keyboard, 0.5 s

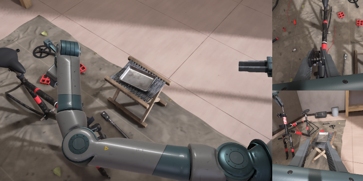R 534 1010 877, -94 26 23, 31 33 89, 45. L -335 896 691, -41 89 19, 47 4 88, 28. Camera 1596, 1 81 58, 100 -1 0

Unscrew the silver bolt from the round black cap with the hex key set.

L> a7 f2 s3 i9 e29 l5 x28
